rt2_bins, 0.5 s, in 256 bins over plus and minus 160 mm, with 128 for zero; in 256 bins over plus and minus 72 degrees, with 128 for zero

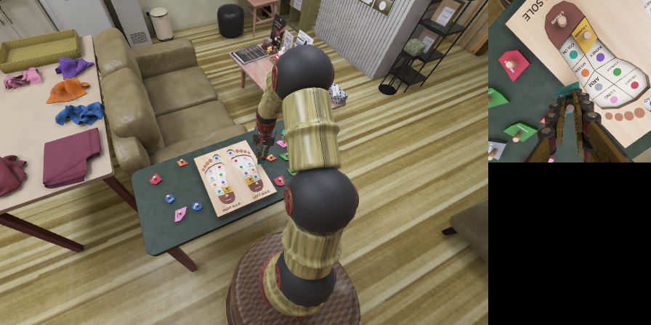R 534 -234 104, 1 0 -100, 71 70 0, 10. Base. Camera 40 152 967, 49 -28 -83, -50 -87 0

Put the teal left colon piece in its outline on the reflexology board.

0 98 168 108 128 128 172 242 128 128 128
